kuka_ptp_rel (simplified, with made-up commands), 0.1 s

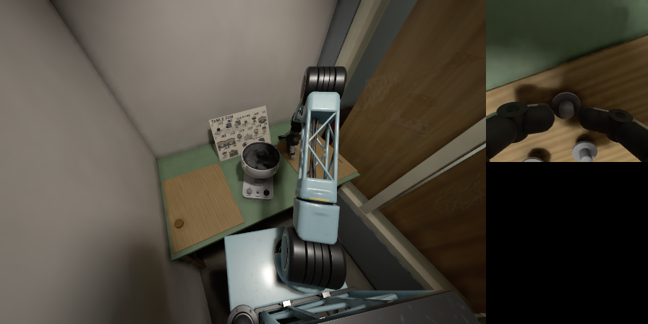R joints 18 55 -6 89 9 33 -21, 761 -270 821, 5 -1 -100, 99 -12 5, 22, tips 0 -24 158, 30 123 159, 0 22 160, -30 115 165. Torso joints 555. Base. Camera 15 191 1700, 61 -10 -78, -16 -99 0

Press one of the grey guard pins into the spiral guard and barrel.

GRIP(22.5)
